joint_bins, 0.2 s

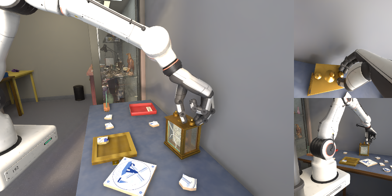R joints -6 26 89 -16 34 4, 769 81 158, -1 2 -100, 100 -3 -1, 25, tips 21 43 177, 34 89 178, 9 90 178, -14 57 93, -31 57 83. Torso joints 508. Base. Camera 627 -439 398, -4 95 -30, 100 4 -1

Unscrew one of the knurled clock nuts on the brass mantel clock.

120 129 127 79 141 199 46 128 128 128 128 128 128 128 128 128 128 128 128 128 128 128 128 128 128 128
